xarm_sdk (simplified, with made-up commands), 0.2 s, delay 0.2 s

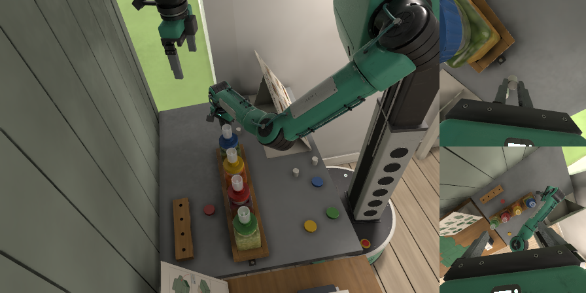R 594 186 613, 0 0 -100, -20 -98 0, 110. L 553 -73 78, 0 0 -100, 75 -66 0, 22. Base. Camera 430 874 1062, 11 -65 -75, -99 -2 -13
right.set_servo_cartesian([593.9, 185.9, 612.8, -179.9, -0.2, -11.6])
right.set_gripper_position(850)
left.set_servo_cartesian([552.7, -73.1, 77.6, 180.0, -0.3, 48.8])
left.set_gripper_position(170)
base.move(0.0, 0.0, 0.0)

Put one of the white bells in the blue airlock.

right.set_servo_cartesian([593.6, 186.4, 612.9, -180.0, -0.3, -11.6])
left.set_servo_cartesian([550.1, -54.8, 186.1, 180.2, -0.2, 48.9])
left.set_gripper_position(124)
